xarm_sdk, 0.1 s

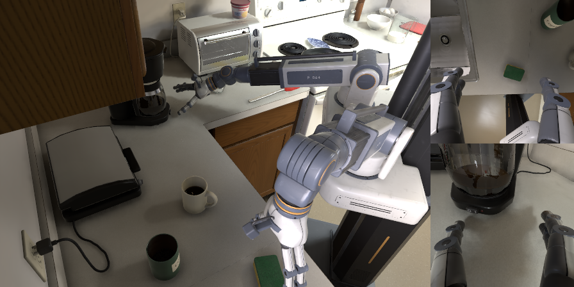R 756 -126 36, 82 32 -47, 44 -88 16, 126, tips 0 -75 146, 12 74 147, -12 74 146. L 262 611 263, 4 8 -100, 63 -78 -4, 126, tips 0 75 145, 12 -74 147, -12 -74 147. Camera 297 930 825, 19 -71 -68, -96 -28 2
right.set_servo_cartesian([756.3, -126.1, 36.0, 161.4, -60.1, 42.8])
right.set_gripper_position(850)
right.move_thumb(0.0, -74.9, 145.6)
right.move_index(11.5, 74.2, 146.6)
right.move_middle(-11.5, 73.7, 146.3)
left.set_servo_cartesian([262.3, 611.5, 263.1, -177.7, -5.0, 38.7])
left.set_gripper_position(850)
left.move_thumb(0.0, 75.1, 145.4)
left.move_index(11.5, -74.1, 146.5)
left.move_middle(-11.5, -74.1, 146.5)

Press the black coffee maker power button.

right.set_servo_cartesian([769.6, -125.1, 34.8, 161.4, -60.1, 42.8])
right.move_thumb(0.0, -74.2, 145.5)
right.move_index(11.5, 74.5, 146.4)
right.move_middle(-11.5, 73.8, 146.2)
left.set_servo_cartesian([262.7, 611.6, 262.9, -177.7, -5.0, 38.7])
